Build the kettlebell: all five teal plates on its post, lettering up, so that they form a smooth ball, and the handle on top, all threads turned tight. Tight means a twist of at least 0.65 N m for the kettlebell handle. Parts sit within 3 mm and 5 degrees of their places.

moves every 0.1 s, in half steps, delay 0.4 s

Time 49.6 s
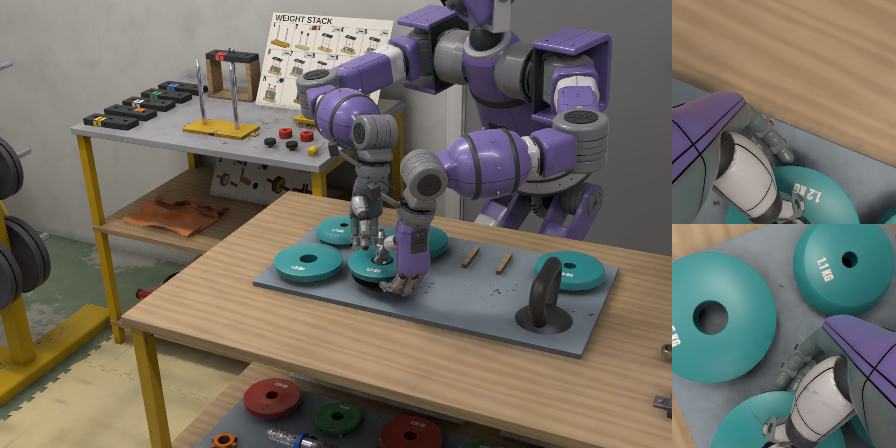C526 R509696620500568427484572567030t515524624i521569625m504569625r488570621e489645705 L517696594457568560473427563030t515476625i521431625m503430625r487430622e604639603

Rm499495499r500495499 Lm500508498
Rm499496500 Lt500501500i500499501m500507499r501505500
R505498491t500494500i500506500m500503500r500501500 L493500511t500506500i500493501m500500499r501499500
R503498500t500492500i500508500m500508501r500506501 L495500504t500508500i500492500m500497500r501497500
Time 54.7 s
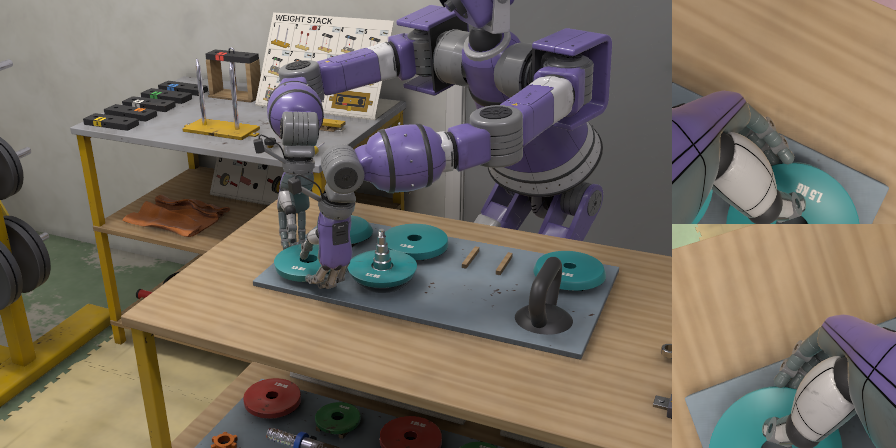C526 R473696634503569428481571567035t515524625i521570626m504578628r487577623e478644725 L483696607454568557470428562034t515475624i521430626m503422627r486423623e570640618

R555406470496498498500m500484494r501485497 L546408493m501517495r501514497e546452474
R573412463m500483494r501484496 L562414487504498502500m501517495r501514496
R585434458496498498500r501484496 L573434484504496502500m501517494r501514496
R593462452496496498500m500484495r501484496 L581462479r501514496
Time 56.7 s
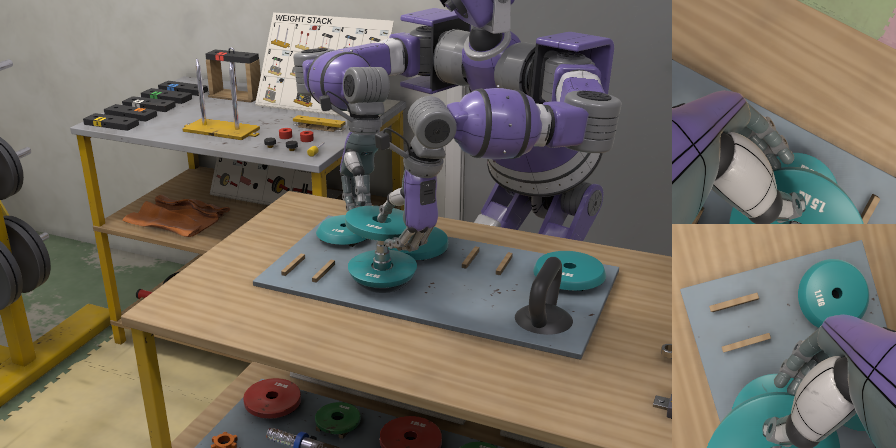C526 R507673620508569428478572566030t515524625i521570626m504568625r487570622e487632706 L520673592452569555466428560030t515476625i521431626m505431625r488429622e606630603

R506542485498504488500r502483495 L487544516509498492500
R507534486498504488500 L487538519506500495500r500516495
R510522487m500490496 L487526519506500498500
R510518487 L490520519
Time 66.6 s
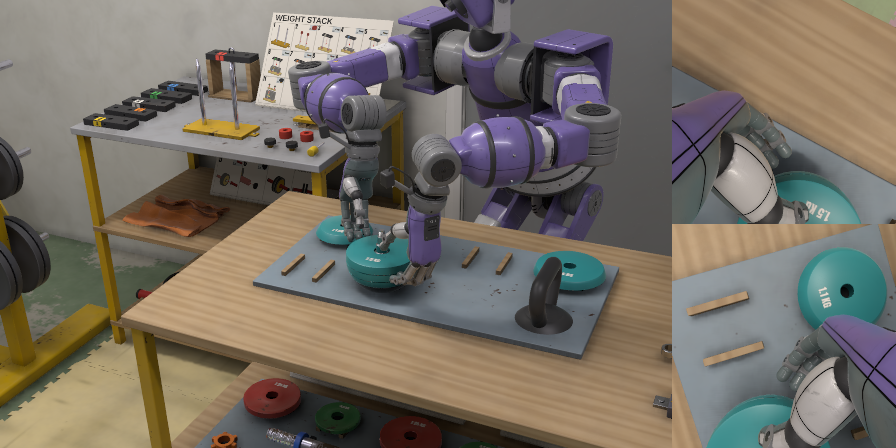C526 R506686624508566426479574564046t515516625i521577625m504577625r488576621e484641711 L521686589450567556467426559045t515484624i521423626m503424625r488423621e608636603

R602474491504502502500 L594476500496504498500e587488508
R603478493504502502500 L594480500
R600480492504504502500 L592480501499504498500
R599482491506502501500e562456449 L591482500497504497500
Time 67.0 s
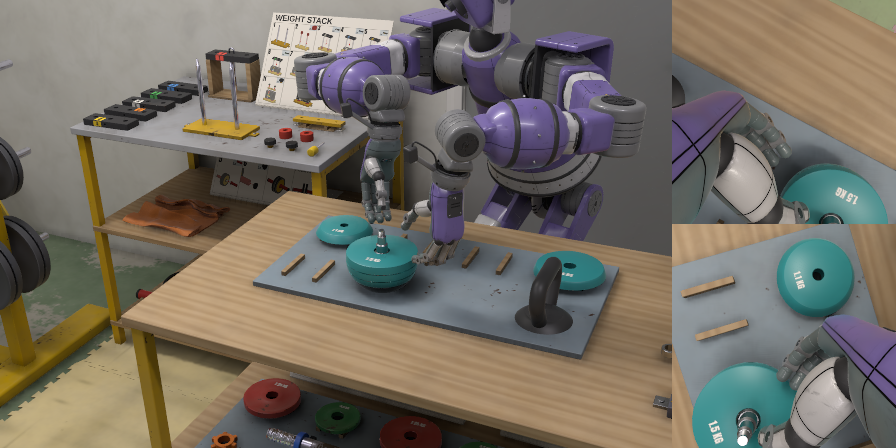C526 R519676623506568427478572565046t515516625i521577625m504577625r488577621e488634705 L533676589451568554467428561046t515484624i521423626m504423626r488422621e618632602

R586482491503502500500e555438462 L578482500
R570486494503502500500e549448472 L565486500497502497500e536496512
R541492497 L540490501
R517500499
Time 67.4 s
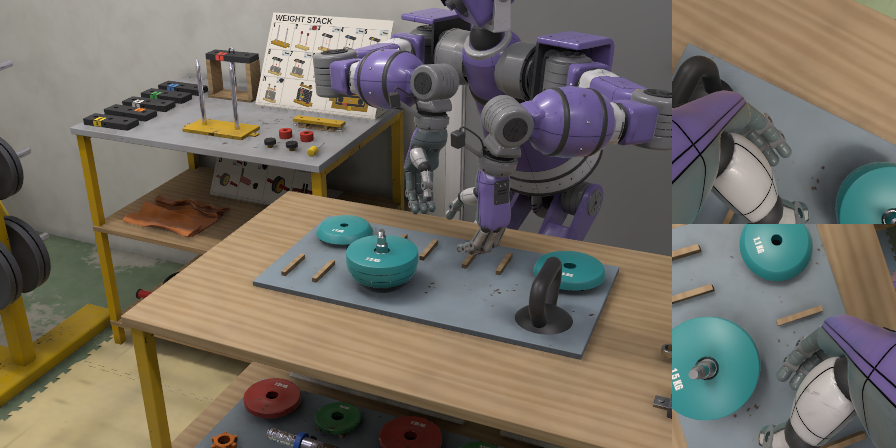C526 R540672621504570429479570568046t515516625i521577625m504577625r488577621e498630694 L552672590453570554468430563046t515484624i521423626m504423626r488422621e636631605

hold
hold
L500500500
hold
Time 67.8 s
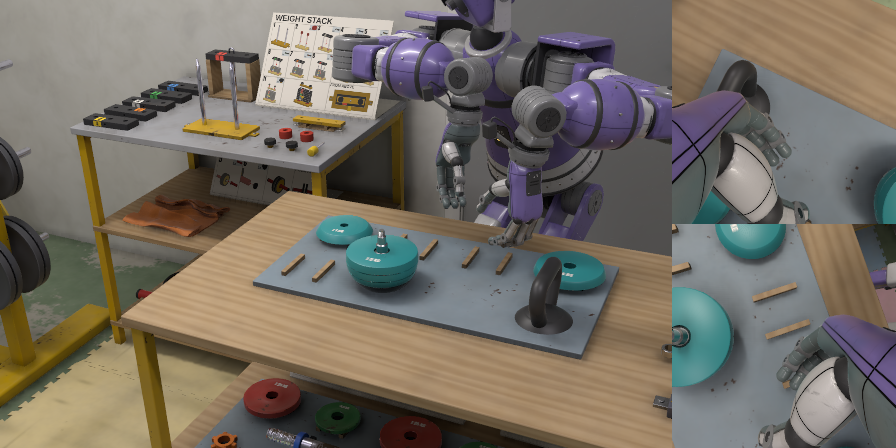C526 R552670620503571430479569569046t515516625i521577625m504577625r488577621e508621687 L564670590454571553468431565046t515484624i521423626m504423626r488422621e647631608

B500500502
B499500511
B499498526
B498497544
B497495558
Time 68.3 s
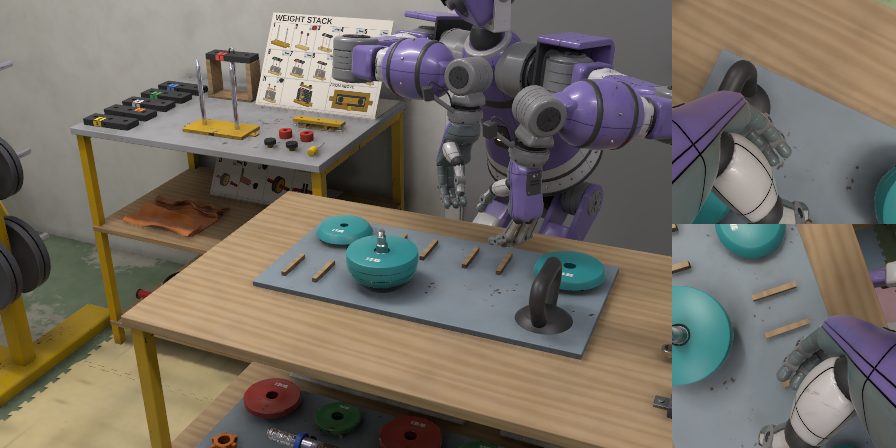C526 R552670620503571430479569569046t515516625i521577625m504577625r488577621e508621687 L564670590455571553467431565046t515484624i521423626m504423626r488422621e647631608

B497495566
B497494569
B497495567
B498495560
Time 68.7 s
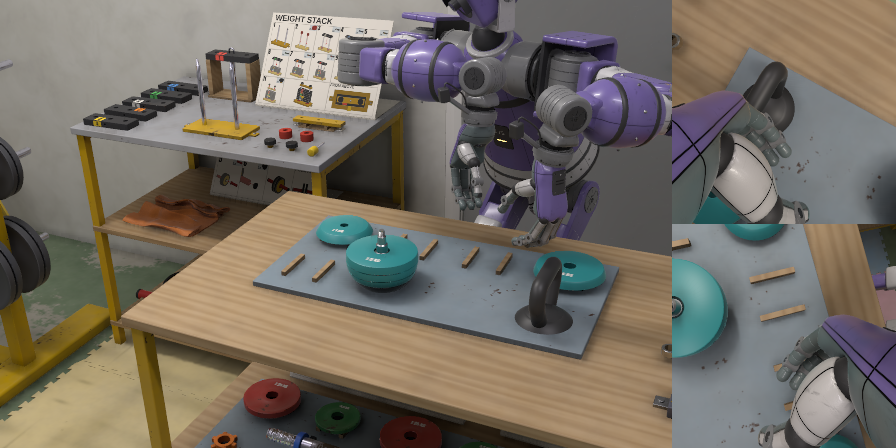C526 R562670617510571431473569567046t515516625i521577625m504577625r488577621e511621682 L576670588450571549462431562046t515484624i521423626m504423626r488422621e655631613

B498497545
B499498528
hold
hold
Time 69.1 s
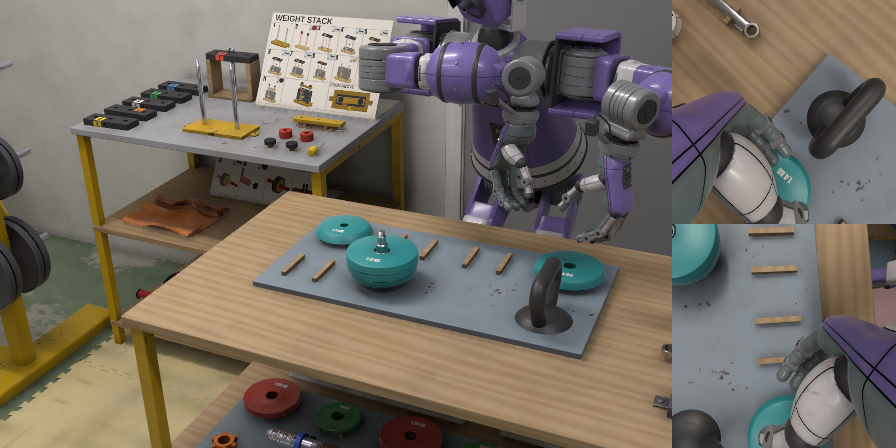C526 R584670615523571434461569561046t515516625i521577625m504577625r488577621e521621669 L603670589441571538451431553046t515484624i521423626m504423626r488422621e676631628

hold
hold
hold
R498514501 L500514500
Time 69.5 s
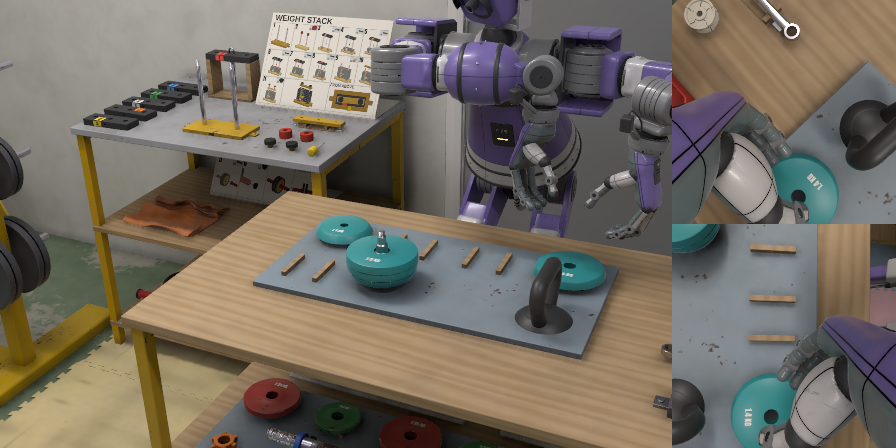C526 R591670615527571435456569558046t515516625i521577625m504577625r488577621e527621663 L613670590439571534447431549046t515484624i521423626m504423626r488422621e684631637

R498532501 L500532500
R500554500 L500554503
R502568499 L498568504
R500574500 L498574504500498500500
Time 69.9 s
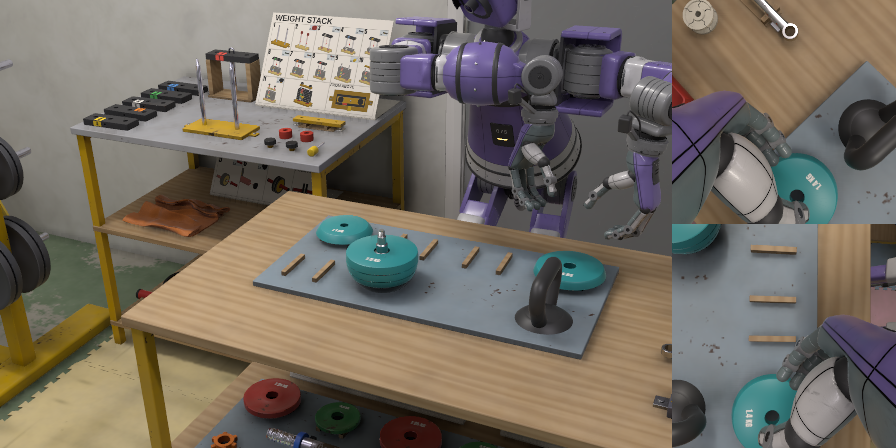C526 R591670615527571435457569558046t515516625i521577625m504577625r488577621e527621663 L613670590439571534447431550046t515484624i521423626m504423626r488422621e684631636

R497568500500498500500e497548497 L498570501
R498552501e494548499 L500552500
R498534501e497538500 L502534499
R498518501 L502518499
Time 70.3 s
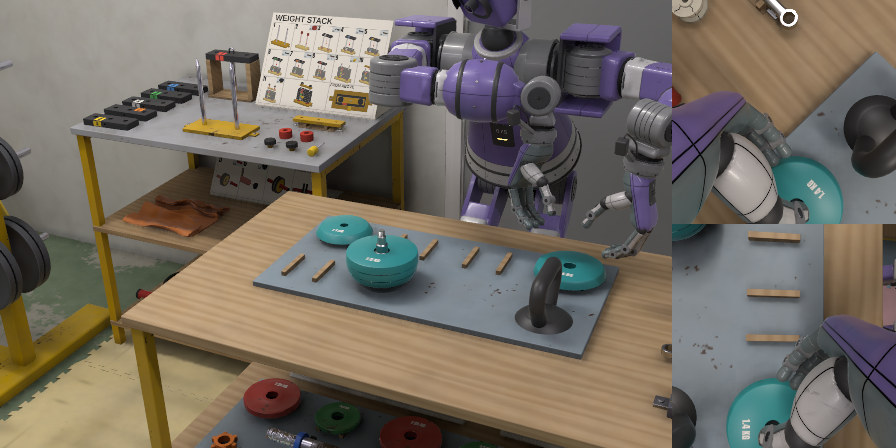C526 R591683615527571435457569558046t515516625i521577625m504577625r488577621e526628662 L612683591439571534447431549046t515484624i521423626m504423626r488422621e685634637

hold
L500500500
R501500502
hold
